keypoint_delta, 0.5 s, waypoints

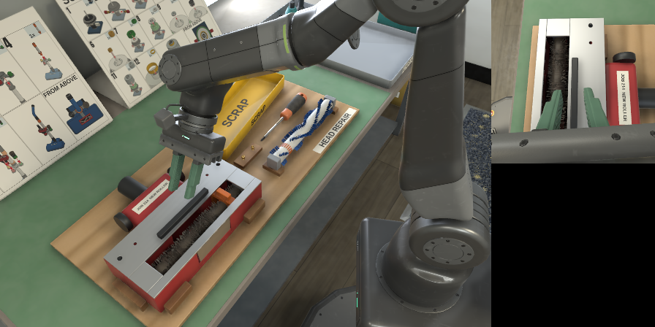R -141 587 477, -28 84 -46, -85 0 52, 28. Base. Camera 1600, -3 74 67, 100 3 0

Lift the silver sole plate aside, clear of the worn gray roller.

R497498487485494495489494502 B500500500
